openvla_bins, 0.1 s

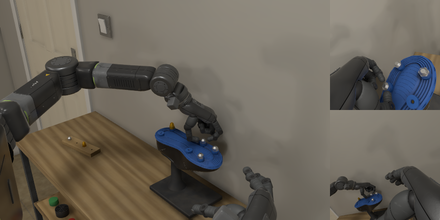R 106 144 688, -43 -15 89, 82 -47 31, 96, tips 15 -12 123, 21 106 124, 4 106 125, -13 107 122, -28 104 102. L 113 95 1143, 5 90 43, -100 5 0, 11, tips 18 -28 107, 18 -65 108, 6 -44 67, -10 -41 59, -22 -41 53. Base. Camera 785, -6 -90 -43

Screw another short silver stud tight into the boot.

128 128 128 128 128 128 255 128 128 128 128 128 128 128 128 128 128 128 128 128 128 128 128 128 129 126 95 113 30 128 128 128 128 128 128 128 128 129 128 128 128 128 128 128 128 128 128
